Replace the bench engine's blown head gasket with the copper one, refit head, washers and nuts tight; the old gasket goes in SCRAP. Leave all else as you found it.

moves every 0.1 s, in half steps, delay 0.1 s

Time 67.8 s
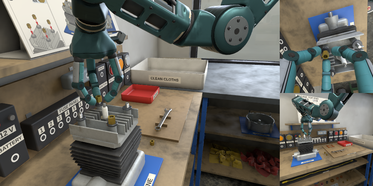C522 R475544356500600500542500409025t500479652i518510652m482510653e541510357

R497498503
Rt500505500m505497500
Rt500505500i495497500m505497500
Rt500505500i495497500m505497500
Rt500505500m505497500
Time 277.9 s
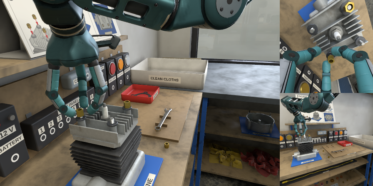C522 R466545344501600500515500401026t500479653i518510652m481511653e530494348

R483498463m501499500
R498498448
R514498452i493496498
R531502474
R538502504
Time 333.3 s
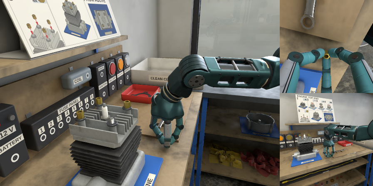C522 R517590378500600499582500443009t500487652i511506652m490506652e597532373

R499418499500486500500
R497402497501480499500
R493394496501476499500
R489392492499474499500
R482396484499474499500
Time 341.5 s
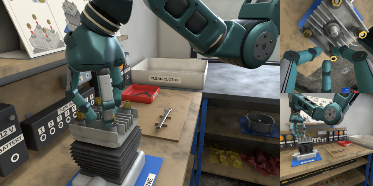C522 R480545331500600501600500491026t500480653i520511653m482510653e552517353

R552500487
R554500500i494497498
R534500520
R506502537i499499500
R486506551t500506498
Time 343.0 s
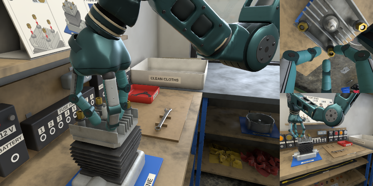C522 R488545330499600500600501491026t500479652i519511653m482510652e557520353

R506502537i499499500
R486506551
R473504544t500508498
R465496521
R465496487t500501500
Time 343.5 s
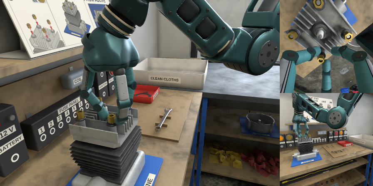C522 R485545338501600500600499491027t500480652i517510653m479512654e555520357

R463498463
R477502455m509495497
R504504462t500499500
R531500477m501499499
R552500487m499500500
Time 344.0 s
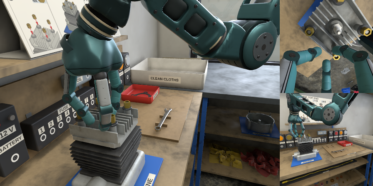C522 R480545331500600501600500490027t500480652i522513654m483510652e553518353

R554500500i495497498
R534500520
R506502537
R487504550
R473504544t500507498
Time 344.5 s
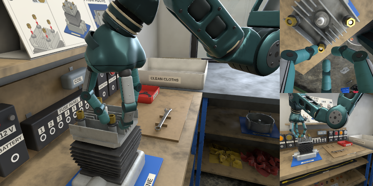C522 R487545335500600501600500491026t500477653i518510652m482510652e558521356

R465498521t500505499
R465496487t500501500
R466500466m507496498
R489502472m509495497
R521502490t500499500
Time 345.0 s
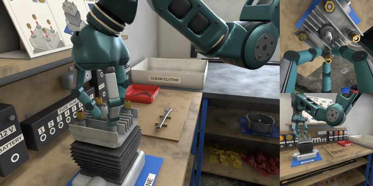C522 R481545334500600500600500491025t500480652i518510652m480511653e553518354

R527500501m501499499
R517496503m499500500
hold
hold
hold
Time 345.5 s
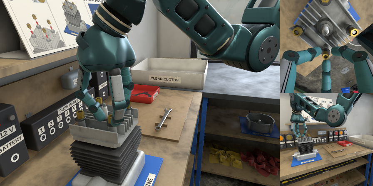C522 R485545334500600500600500490024t500479652i518510652m483510652e555519354

R497502500
R506500511
R520498528
R511498528
R483502517
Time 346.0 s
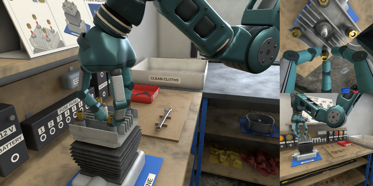C522 R487545337500600500600500491024t500479652i518510652m482510652e557521357

R462502496
R459500476
R467500462m506497499
R494504458m506496498
R521502467m502499499
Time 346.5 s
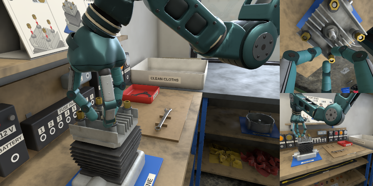C522 R480545332500600500600500491025t500479652i518510652m481511653e552517353

R544498479i499499500
R554500491m499500500
R542500511i494497498
R520502531i498499499
R497504545
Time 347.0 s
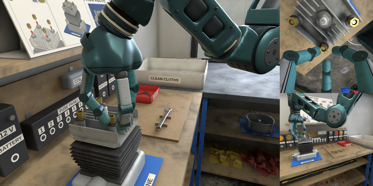C522 R489545331499600500600501491028t500474654i517510652m482510652e558521355

R480504551t500506498
R468500533t500507498
R463498503t500502499
R463498475
R469500458t500499501m508495498
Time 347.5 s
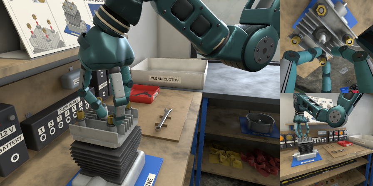C522 R483545337501600500600499491029t500481652i517510652m475515654e553518355

R490504456t500499501m508495498
R518502467m503498499
R544500481m501500500
R558502493m499501500
R547500507i495497499
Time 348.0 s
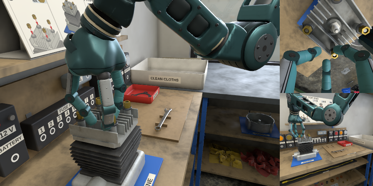C522 R485545331500600500600500491026t500479653i521512653m483510652e556520353

R521500527i498499500
R496504547
R479504552t500507497
R469502534t500507497
R463498503t500502499
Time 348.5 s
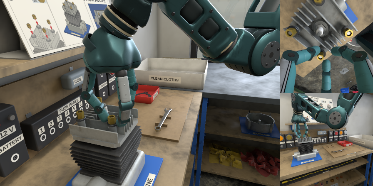C522 R486546337500600500600500491025t500479652i518510653m481511653e556520357

R463498475
R467500456t500499501m508495498
R490504456m508495498
R517502469m503499499
R545498480m499500500
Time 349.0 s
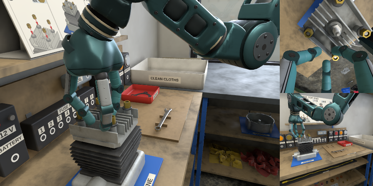C522 R480546331500600501600500490028t500479653i523513654m483510652e553517353

R557498494i494497497
R547498510i493496497
R520502528i498499499
R494506545
R479506552t500507498i501501501
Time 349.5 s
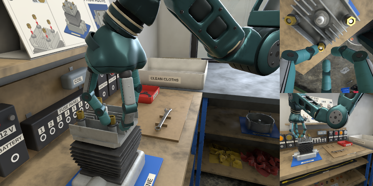C522 R489545332499600500600501491028t500474654i517510652m482510652e558521356

R469500534t500507497
R465496504t500502499
R460498475t500499500m505497499
R469502458m509495497
R491504455m509495497
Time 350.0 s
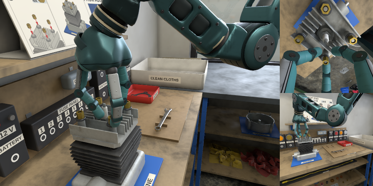C522 R481545333500600500600500491026t500480652i518510653m480511653e552517354

R514500477m502499499
R533498507
R535498518497486500500i495497498
R520496508499460501500
R503500500500458500500i499499499
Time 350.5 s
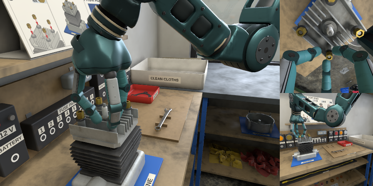C522 R485545333500600500600500499025t500479652i518510653m483510652e556520356

R493504501500478500500
hold
R500500503
R504498501500500500500
R504498499
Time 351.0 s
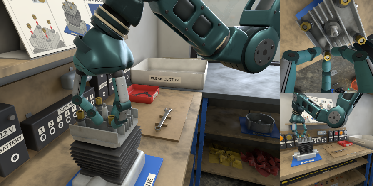C522 R484546333500600500599500514024t500479652i517510652m483510652e556520357

R501500499500498500500t500505500i497498500m504498500
R499500499500496500500
R499500501500494500500t500505500
R499500501t500505500i497498500m504498500
Rt500505500i497498500m504498500
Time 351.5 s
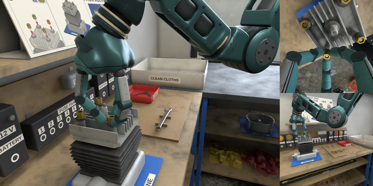C522 R485545333499600500598501518016t500484652i515508652m486508652e556520357

Rt500505500i497498500m504498500
Rt500503500i496498500m499500500
Rt500500499i496498500
R500500500500518497500t500511494i488493493m514492492
R503500500500550497500t500519489i479488485m525486484
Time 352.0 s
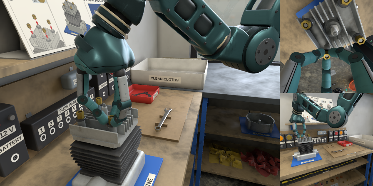C522 R484545333500600500599500516011t500487653i511507653m486508653e555520357

R501500499500572500500t500521488i477487482m527484481
R501500499501580501500t500522487i477487482m527484481
R501498499501580501500m526485481
R500500500500580500500t500524485i474485479m529483477
R500500500500580500500t500526483i471483476m531482474
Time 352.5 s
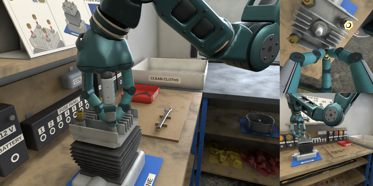C522 R485546333500600499587500451007t500489652i510506651m489506652e552517351

R501498499501580499500t500527482i470483474m532481473
R499498499501562499500i470483474m532481473
R499498499501530499500m532481473
hold
R499498499500502500500
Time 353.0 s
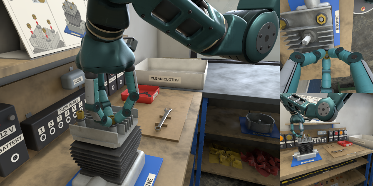C522 R485546333500600500553500415007t500489652i510506651m489506652e548512347

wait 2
R499498499500500500500t500514492i483490489m518489489
Rt500499500i499500500m501500500
Ri501500500m499500500
R501500499500494500500t500499500i501501500m499501500
R501500499500458500500t500499499i501500499m499501499
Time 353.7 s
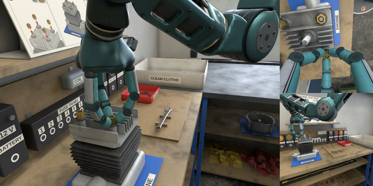C522 R485545333500600500555500416012t500487653i513507653m487507652e548512347

R500500500500418500500t500498499i501501499m498501499
R501500501500398500500t500497499i503502499
R501500501500396500500t500497500m498501500
R501500501499396501500t500497500i501501500
R499500501499402501500t500498501m499501501
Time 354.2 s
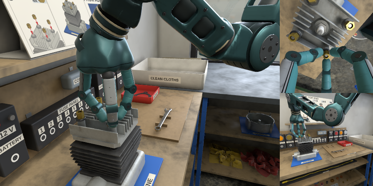C522 R485545333500600500599500490018t500483652i515509651m485508652e555519354

R499500501499440501500i500500501
R499500501499480501500i501500501m499501501
hold
hold
hold
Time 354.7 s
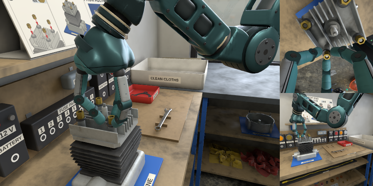C522 R485545333499600500599501516020t500482653i516509652m484509653e556520357

hold
R500500500501498499500t500505500i496498500m505497500
hold
Rt500505500i496497500
Rt500505500i496497500m501499500
Rt500505500i495497500
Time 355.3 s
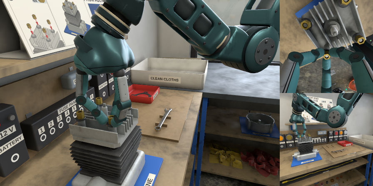C522 R485545333500600500599500517012t500487653i513507653m488507653e556520357

R500500500500504500500t500505497i493496496m508495496
R501500501500530500500t500515491i481489487m521488486
R501502501500556500500t500520487i475486481m527484480
R500500500500568500500
R500498500500566500500t500522486i473485479m529483478
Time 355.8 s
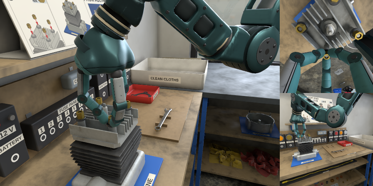C522 R485546333500600500599500490008t500488652i511506652m488507653e555519354

R501498499500542500500t500524484i470483475m532482474
Rt500525483i467481472m534480471
Rm535480470
Ri468482472
Rt500518489i474486481m528484480
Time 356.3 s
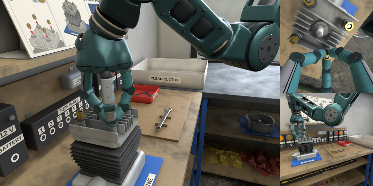C522 R484546334500600500594500465008t500490651i511506652m487507653e554518352

Rt500506497i491495495m511494495
Rt500499500i501500500m499500500
Rt500498500i501501500
R503500497t500498500i501501500m498501500
Rt500499499i501501499
R500498500t500495499i504502499m495503499
R500486500t500488500i510506499m491505499
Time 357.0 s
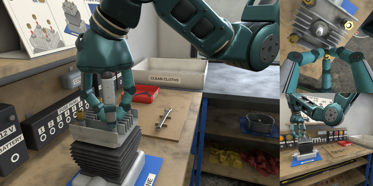C522 R485546333500600500594500465015t500486652i513508652m485508654e554518352

R501474501t500480500i514508500m488507499
R514466511500496500500t500480501i516509501m485509500
R531464525500492500500t500484501i515509501m485508500
R555474541500484500500
R572484555500478500500
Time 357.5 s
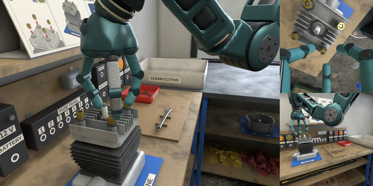C522 R489538337500600500595500470058t500462652i532518653m468518653e556520355

R582490562500478500500
R581490561501478499500t500499500
R567492549501480499500
R545496534500486497500
R523500517
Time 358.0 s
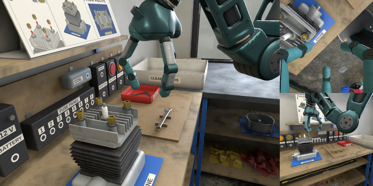C522 R510535352499600500599501490066t500459653i536521653m464521652e569527363

R506500506
R500500500
hold
hold
hold
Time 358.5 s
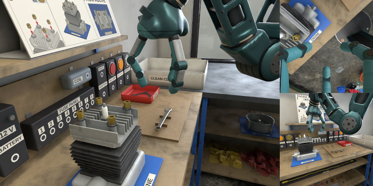C522 R511535352500600500599500490066t500459653i536521653m464521652e569527364

hold
hold
hold
hold
hold
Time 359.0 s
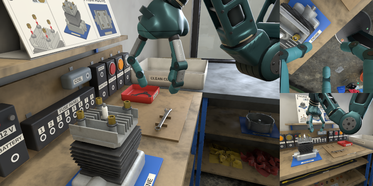C522 R511535352500600500599500490066t500459653i536521653m464521652e569527364

hold
hold
hold
hold
hold
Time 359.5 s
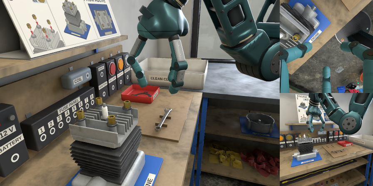C522 R511535352500600500599500490066t500459653i536521653m464521652e569527364

done
